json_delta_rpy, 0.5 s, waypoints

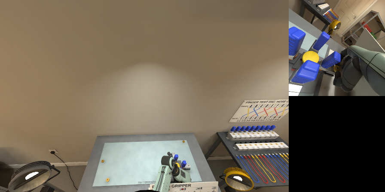R 370 -244 111, -14 2 -99, -18 -98 0, 6, tips 16 37 129, 28 73 131, 8 53 89, -13 49 79. Base. Camera 117 7 1071, 80 5 -60, 7 -100 0

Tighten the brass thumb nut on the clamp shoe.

{"arm": {"position": {"x": 0.4, "y": -0.9, "z": -0.5}, "grip": 0.12, "thumb": {"thumb_x": 6.7, "thumb_y": -5.4, "thumb_z": -0.4}, "index": {"index_x": -3.5, "index_y": 5.4, "index_z": -0.1}, "middle": {"middle_x": 0.0, "middle_y": 0.0, "middle_z": 0.1}, "ring": {"ring_x": 0.0, "ring_y": 0.0, "ring_z": -0.8}}, "base": {"forward": 0.1, "left": 0.0, "turn_left": 0.0}}
